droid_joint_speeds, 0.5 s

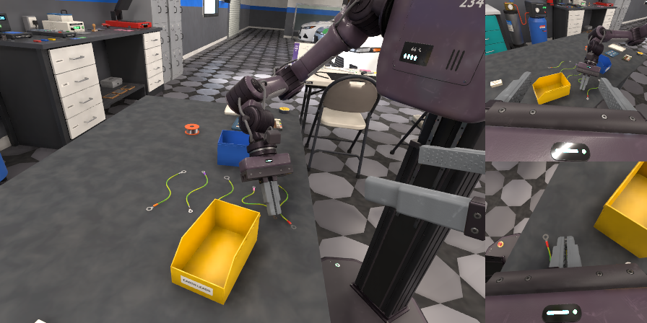R joints 21 38 -36 103 -68 -14 -147, 432 -49 39, 9 66 -75, 99 -14 0, 3. L joints 14 66 -3 105 -61 43 -136, 480 211 296, 20 -95 -25, -98 -21 0, 110. Torso joints 740. Camera 742 337 426, -43 -76 -49, -88 46 7

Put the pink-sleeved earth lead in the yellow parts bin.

[0.27, 0.25, 0.07, 0.63, -0.09, -0.05, 0.99, 1.00, 0.00, 0.00, 0.00, 0.00, 0.00, 0.00, 0.00, 0.00, 0.000]
